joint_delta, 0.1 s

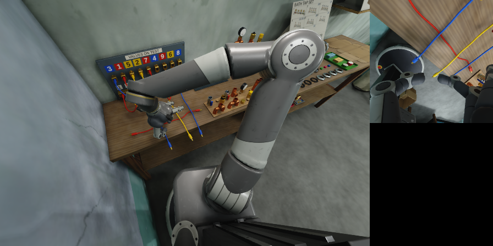R joints 38 41 101 128 -82 95 91, 379 194 130, 16 -20 -97, 84 -49 24, 27, tips 0 -26 158, 30 124 157, 0 24 160, -30 119 162. Torso joints 634. Base. Camera 11 148 691, 56 -6 -83, -11 -99 0

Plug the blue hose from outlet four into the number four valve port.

R484516483523511484675501t500500500i500500500m500500500r500506494
